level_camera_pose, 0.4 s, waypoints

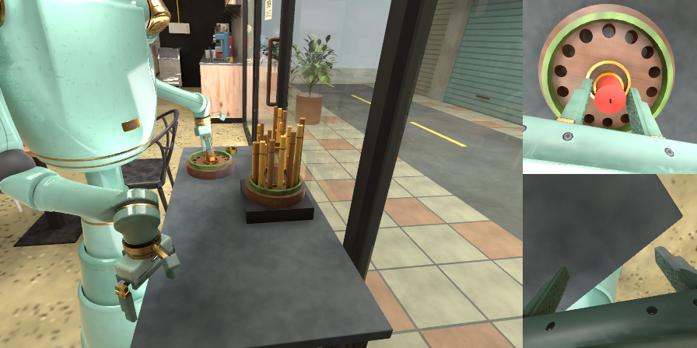R -219 510 444, 0 100 0, -38 0 -93, 110. L -213 471 1195, 17 98 2, 14 0 -99, 44. Base. Camera 567, 1 44 90, 100 -3 0
R445627361500600500462500407110 L447618549517598502514500401044 B500500500

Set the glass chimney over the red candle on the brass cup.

L447617549
